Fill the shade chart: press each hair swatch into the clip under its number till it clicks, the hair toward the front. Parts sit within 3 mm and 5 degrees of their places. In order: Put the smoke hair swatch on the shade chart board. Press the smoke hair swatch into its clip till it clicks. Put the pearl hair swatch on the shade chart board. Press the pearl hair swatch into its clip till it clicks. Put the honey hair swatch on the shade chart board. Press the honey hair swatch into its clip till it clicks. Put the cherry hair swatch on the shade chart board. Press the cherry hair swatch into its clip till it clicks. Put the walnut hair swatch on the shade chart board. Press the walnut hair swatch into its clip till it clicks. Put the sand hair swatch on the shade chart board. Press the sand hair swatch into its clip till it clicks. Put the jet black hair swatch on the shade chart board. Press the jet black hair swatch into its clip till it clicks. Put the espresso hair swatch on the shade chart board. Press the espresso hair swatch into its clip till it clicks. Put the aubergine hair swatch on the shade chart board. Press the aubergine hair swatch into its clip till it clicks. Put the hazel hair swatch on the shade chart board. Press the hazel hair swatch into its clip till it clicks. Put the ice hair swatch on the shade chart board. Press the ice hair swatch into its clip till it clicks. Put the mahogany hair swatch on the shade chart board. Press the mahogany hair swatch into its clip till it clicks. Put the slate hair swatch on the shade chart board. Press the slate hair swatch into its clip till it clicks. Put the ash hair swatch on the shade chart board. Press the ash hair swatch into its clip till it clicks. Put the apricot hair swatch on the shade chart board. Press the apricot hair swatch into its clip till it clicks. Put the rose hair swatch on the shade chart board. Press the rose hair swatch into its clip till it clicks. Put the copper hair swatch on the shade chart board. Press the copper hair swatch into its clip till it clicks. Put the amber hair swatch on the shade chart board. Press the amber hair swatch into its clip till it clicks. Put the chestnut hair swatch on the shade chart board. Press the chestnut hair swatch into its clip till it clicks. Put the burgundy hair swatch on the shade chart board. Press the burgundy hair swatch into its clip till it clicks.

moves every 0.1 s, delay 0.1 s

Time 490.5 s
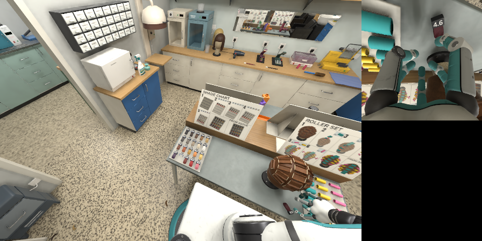C550 R676706273500590544454461580034t500476647i552483648m515521646r485520646l477493646e625562243 E525550

Ri489504500m505507500r494508501
Ri489504499m506508500r494508501l499500500
Ri490504500m506508501r494508501
Ri490503499
R499498499i490503499
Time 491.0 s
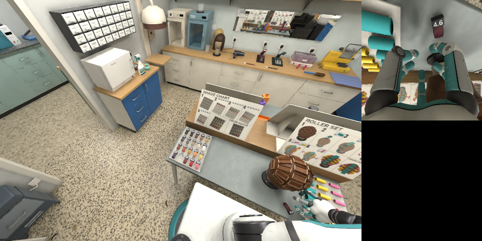C550 R676706273500590544454461580051t500476647i536489648m522530646r477531647l475492647e625562243 E525550

R496495497498501501500i491503498m501502500
R492493494494503502500m501501500
R485497490488507503500i496501499
R481503487482511504500
R482508488481511503500
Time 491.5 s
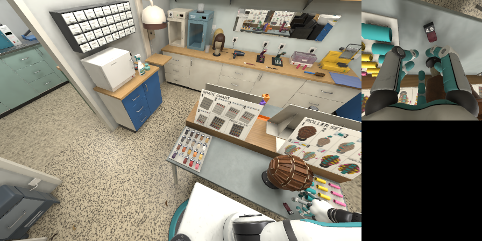C550 R672705270499595532462470587054t500476647i526492646m524533647r476533647l475492647e622558244 E525550

R485511490482510502500
R488512491484509501500
R490514493486508501500
R493514495489507500500
R496510497494504500500
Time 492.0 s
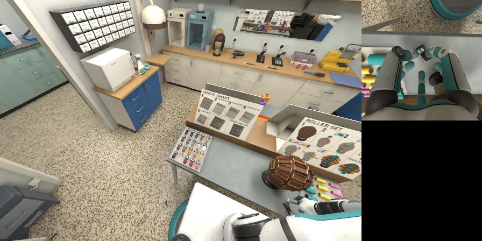C550 R665712264500600504479496598054t500476647i525492646m524533647r476533647l475492647e621558251 E525550

R498505499
R499501499499500500500
R499500499
hold
hold
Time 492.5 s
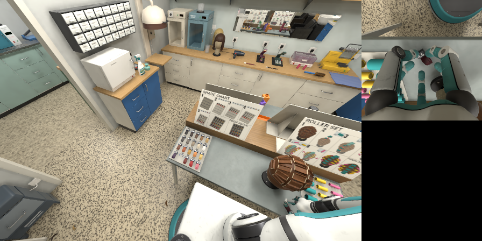C550 R665715263500600500481500598054t500476647i525492646m524533647r476533647l475492647e622560254 E525550

R499499500
hold
R499500500
R499507500
R499514500
R499514500
R499510500
hold
